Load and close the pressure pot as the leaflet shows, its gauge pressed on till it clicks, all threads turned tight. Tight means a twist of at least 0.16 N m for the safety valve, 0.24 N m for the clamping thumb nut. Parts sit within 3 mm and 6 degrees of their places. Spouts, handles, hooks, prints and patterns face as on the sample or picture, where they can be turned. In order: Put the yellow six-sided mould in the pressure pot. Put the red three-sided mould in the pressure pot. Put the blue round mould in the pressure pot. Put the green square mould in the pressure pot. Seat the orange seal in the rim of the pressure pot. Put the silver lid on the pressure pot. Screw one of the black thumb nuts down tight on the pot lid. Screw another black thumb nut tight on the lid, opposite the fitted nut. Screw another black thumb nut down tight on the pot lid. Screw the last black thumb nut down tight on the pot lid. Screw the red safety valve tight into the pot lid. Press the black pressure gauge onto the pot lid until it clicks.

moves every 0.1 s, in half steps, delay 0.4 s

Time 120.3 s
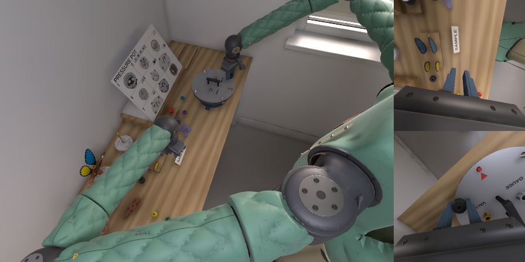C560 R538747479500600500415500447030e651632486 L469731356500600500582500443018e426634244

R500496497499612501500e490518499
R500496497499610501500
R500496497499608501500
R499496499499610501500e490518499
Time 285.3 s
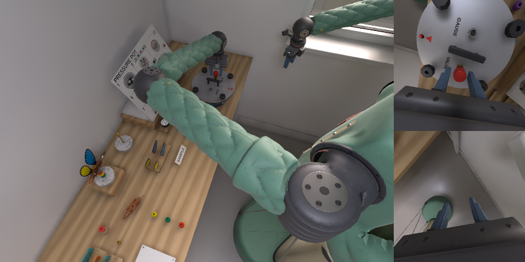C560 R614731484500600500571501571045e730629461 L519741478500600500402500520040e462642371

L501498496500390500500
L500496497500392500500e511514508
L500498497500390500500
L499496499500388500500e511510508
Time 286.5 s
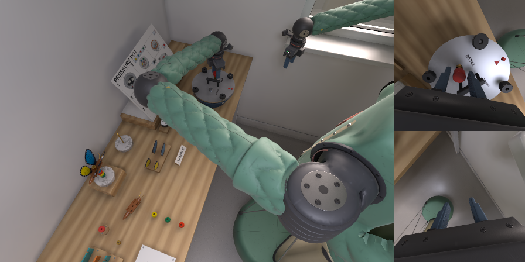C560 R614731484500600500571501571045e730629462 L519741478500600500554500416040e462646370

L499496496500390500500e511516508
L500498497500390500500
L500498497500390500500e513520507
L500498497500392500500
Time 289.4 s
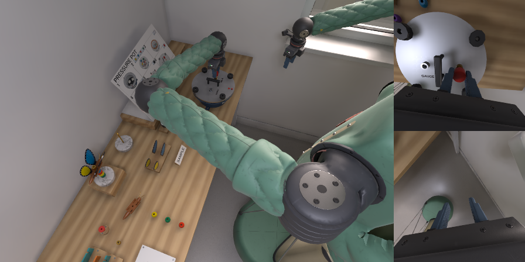C560 R614732484500600500571500571045e730629461 L519741478500600500563500577026e462650369

L500496500500610500500
L501496499500610500500e513496512
L501496499500610500500
L501496499501612501500e513502512
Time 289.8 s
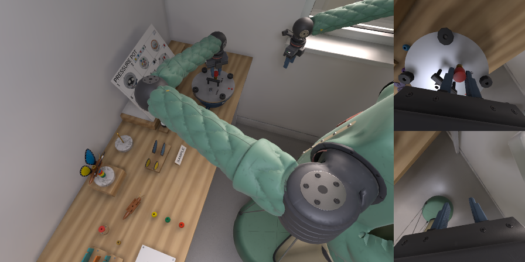C560 R614731484500600500571500571045e730629462 L519741477500600500600500507026e462648370

L501496499500610500500e514500514
L501496499500610500500
L501496499501612499500e513502512
L501496499501610499500
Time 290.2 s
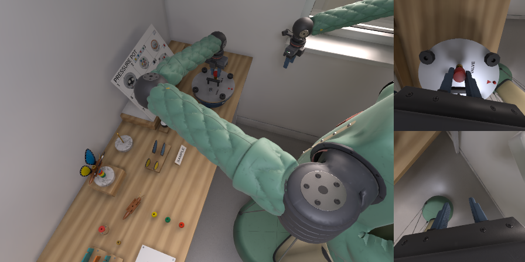C560 R614732484500600500571501571045e730629462 L518741478500600500574500433026e462646370

L501496499500608500500e514500514
L501496499500612500500
L503496497501610499500e513504512
L503496497501612499500
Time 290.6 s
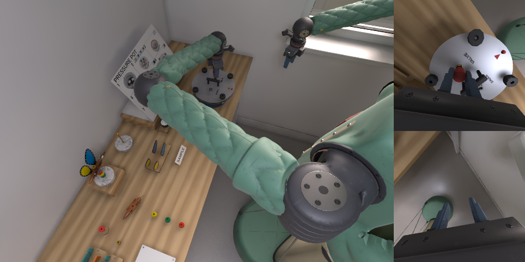C560 R614731484500600500571501571045e730629462 L518741478500600500503500400026e462645371

L503496497500612500500e513506510
L503496497500610500500
L503496497501610499500e513506512
L501496496500610500500
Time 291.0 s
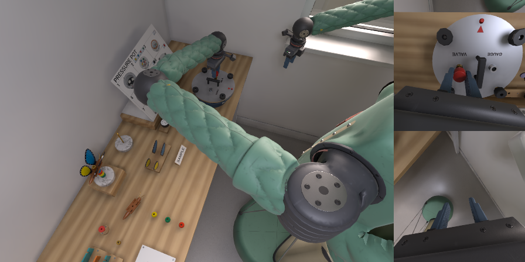C560 R614731484500600500571501571045e730629461 L518741478500600500430500429026e462643371

L500496497500594500500
L500496497500550500500
L500496497500516500500
hold
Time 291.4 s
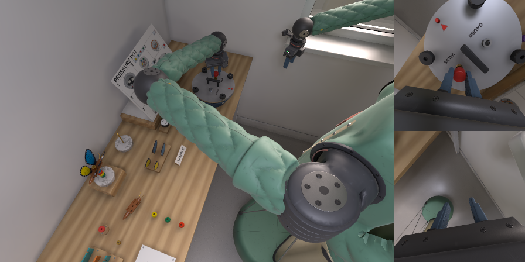C560 R614732484500600500571501571045e730629461 L519741478500600500400500502026e462642372

hold
L500496497500500500514
Le514502514
hold
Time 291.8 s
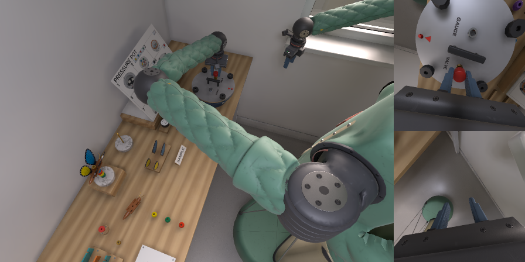C560 R614731484500600500571501571045e730629461 L519741478500600500403500524026e462643371

hold
L500498497500482500500
L500496497501442499500
L500496497501408499500e510516507
L499496496500392500500
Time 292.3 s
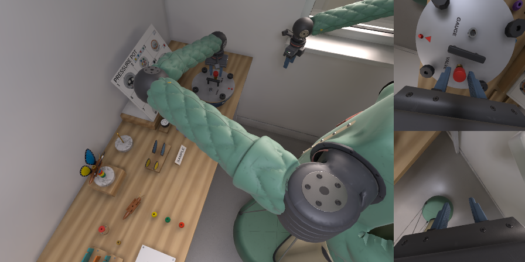C560 R614732484500600500571501571045e730629461 L519741478500600500403500524040e463642372

L500496497500388500500e513516510
L501498496500388500500
L501498496500390500500e511512508
L499498496500390500500
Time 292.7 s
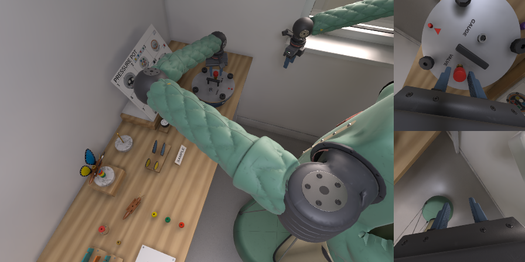C560 R614731484500600500571500571045e730629462 L519741478500600500402500478040e462643371

L499496499500388500500e513512510
L500498497500390500500
L500496497500390500500e513516510
L500498494500390500500
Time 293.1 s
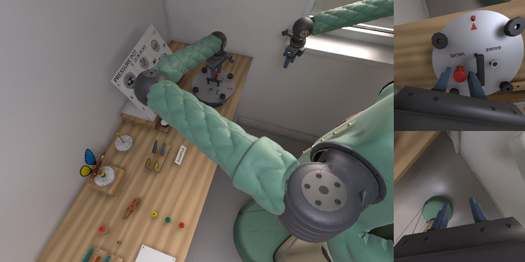C560 R614732484500600500571501571045e730629461 L519741478500600500449500414040e462644371

L500496497500390500500e513514510
L500496497500388500500
L499496499500390500500e513514510
L500498497500390500500
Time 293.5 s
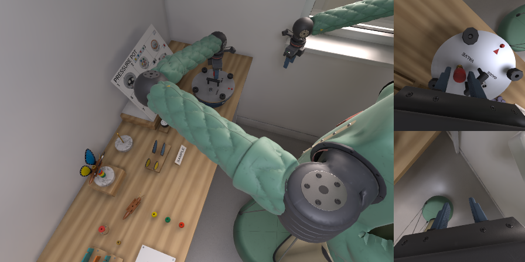C560 R614732484500600500571501571045e730629461 L519741478500600500526500404040e462646370

L500496497500390500500e513514510
L499496496500390500500
L499496496500390500500
L501498496501392499500e513520510
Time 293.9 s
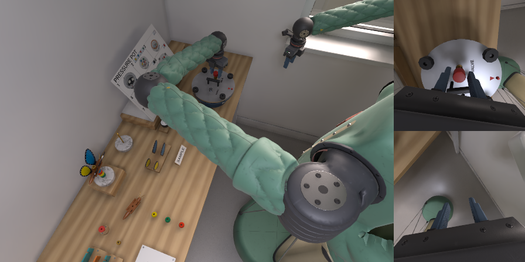C560 R614732484500600500571501571045e730629461 L519741478500600500588500453040e462647370

L500498497501392499500
L500496497500388500500e513514510
L500498497500388500500
L500494497500390500500
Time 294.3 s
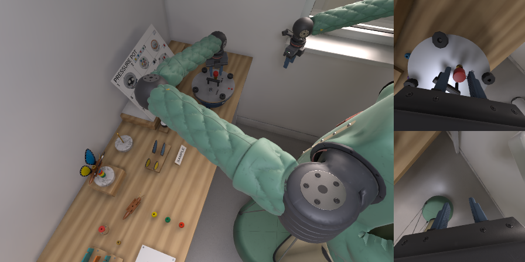C560 R614732484500600500571501571045e730629461 L519741478500600500595500530040e462649370

L499498496500392500500e513520507
L499498496500390500500
L500496497500408500500
L500498497500448500500
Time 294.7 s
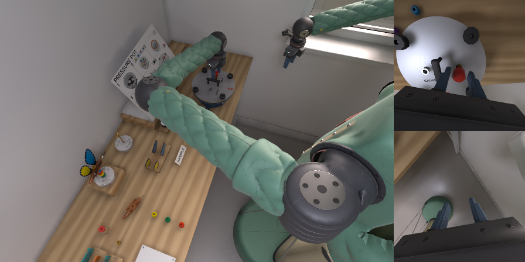C560 R614732484500600500571501571045e730629461 L519741478500600500544500590040e462651369

L500496497501484501500
hold
L500496497500500500460
hold
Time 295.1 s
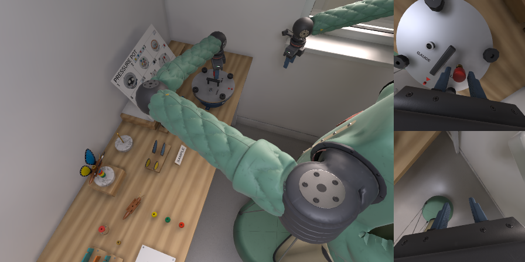C560 R614732484500600500571500571045e730629462 L519741478500600500475501597040e462654368

hold
hold
hold
hold
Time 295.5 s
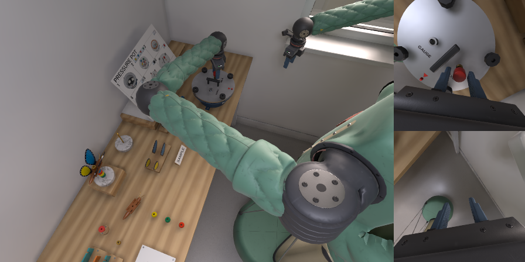C560 R614731484500600500571501571045e730629462 L519741478500600500472500596040e462654368

L500498497500516500500e512500511
L500498497500558500500
L500498497500594500500e513494515
L500498497500610500500
L499498499500610500500e513496512
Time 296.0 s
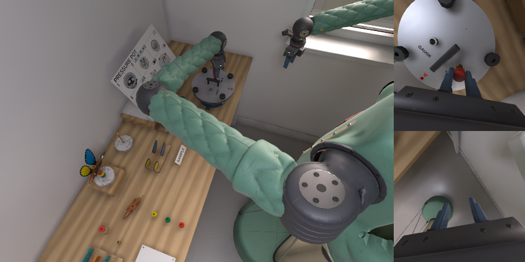C560 R614731484500600500571501571045e730629462 L519741478500600500473500596026e462653368

L499498499500610500500
L499498499500610500500e513496512
L499498499501612499500
L500498500500612500500e513496512
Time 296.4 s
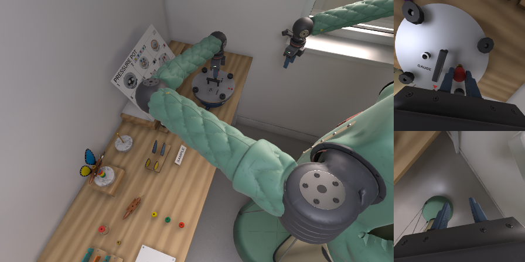C560 R614731484500600500571501571045e730629462 L519741478500600500538500593026e462651369

L500498500500612500500
L500498500501610499500e512500511
L500498500501610499500
L501498499500612500500e514500514
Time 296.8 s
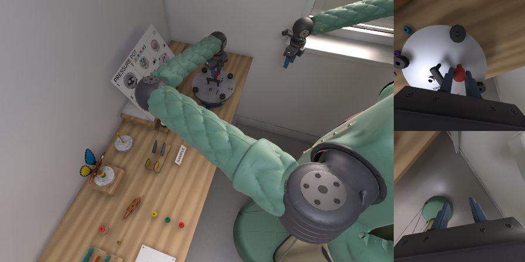C560 R614731484500600500571501571045e730629462 L519741477500600500593500537026e462649370

L501498499500610500500
L501498499501610499500e512502511
L501498499500608500500
L501498499500610500500e514502514
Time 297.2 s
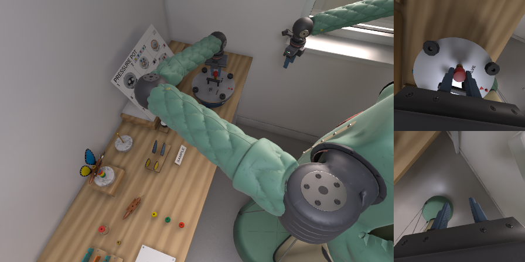C560 R614731484500600500571500571045e730629462 L518741477500600500591500458026e462647370

L501498499500612500500
L501498499500612500500e516506515
L501498499500610500500
L503498497500608500500e514504514
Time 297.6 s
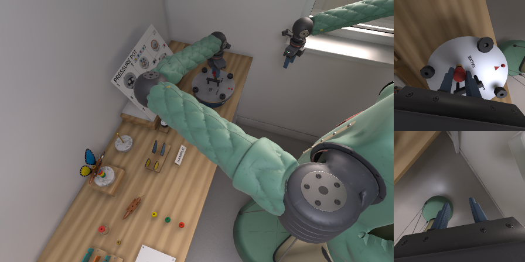C560 R614732484500600500571501571045e730629462 L518741478500600500533500406026e462645371

L503498497500610500500
L503498497500608500500e514504514
L503498497500612500500
L501498496500610500500e514506514
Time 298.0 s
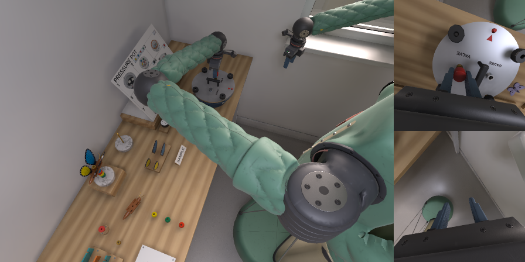C560 R614731484500600500571501571045e730629462 L518741478500600500454500411026e462644371

L501498496500610500500
L501498496500594500500
L500498497500552500500e516508515
L500498497500516500500
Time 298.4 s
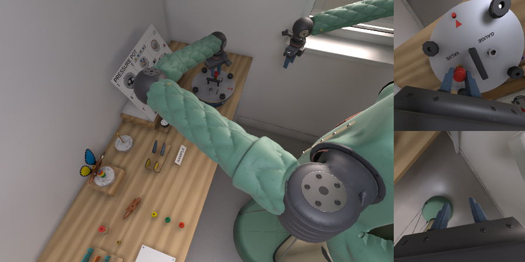C560 R614732484500600500571501571045e730629461 L519741478500600500404500471026e462643371

hold
hold
L500498497500500500513
hold
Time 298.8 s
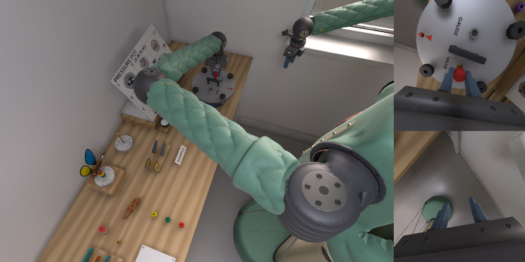C560 R614731484500600500571500571045e730629461 L519741478500600500403500523026e462642372

hold
hold
L500496497500484500500
L500496497500444500500
L500496497500408500500e513514510
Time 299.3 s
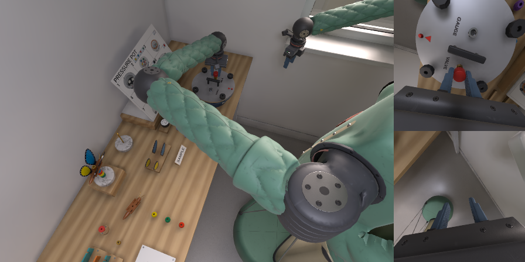C560 R614732484500600500571501571045e730629461 L519741478500600500403500524038e462642372

L500496497500394500500
L500496497500392500500e513514510
L500498494500394500500
L500496497500392500500e511514508
